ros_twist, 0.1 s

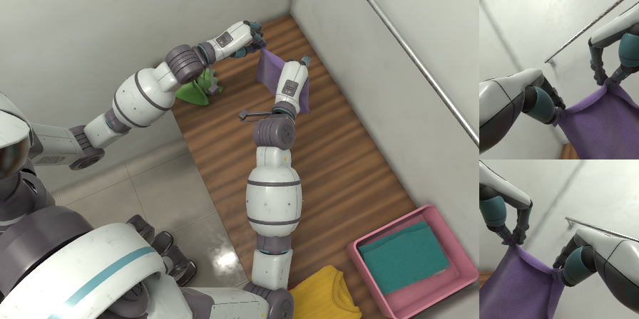R 745 -64 290, 70 24 -67, 64 21 74, 2, tips 21 44 153, 29 64 155, 6 67 156. L 743 81 291, 72 -16 -67, -66 14 -74, 0, tips 20 -47 154, 30 -63 155, 5 -59 154. Base. Camera 210 -332 1148, 24 22 -94, 68 -73 0

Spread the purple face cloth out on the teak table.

right_twist: {linear: {x: 0.000, y: 0.000, z: 0.000}, angular: {x: 0.00, y: 0.00, z: 0.00}}
right_gripper: {position: 0.000}
right_thumb: {thumb_x: 0.000, thumb_y: 0.000, thumb_z: 0.000}
right_index: {index_x: 0.000, index_y: 0.000, index_z: 0.000}
right_middle: {middle_x: 0.000, middle_y: 0.000, middle_z: 0.000}
left_twist: {linear: {x: 0.000, y: 0.000, z: 0.000}, angular: {x: 0.00, y: 0.00, z: 0.00}}
left_gripper: {position: 0.000}
left_thumb: {thumb_x: 0.000, thumb_y: 0.000, thumb_z: 0.000}
left_index: {index_x: 0.000, index_y: 0.000, index_z: 0.000}
left_middle: {middle_x: 0.000, middle_y: 0.000, middle_z: 0.000}
cmd_vel: {linear: {x: -0.039, y: 0.010}, angular: {z: -0.07}}
